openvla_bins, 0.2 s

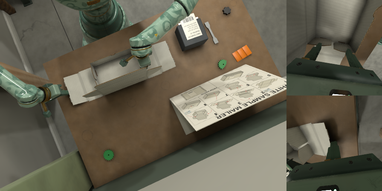R -369 -13 1028, 39 -7 92, -84 37 39, 0. L -10 -166 989, 0 8 100, -36 -93 8, 79. Base. Camera 1051, 1 -9 -100

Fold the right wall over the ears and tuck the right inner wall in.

139 123 121 132 137 127 0 128 128 128 128 128 128 185 128 128 128
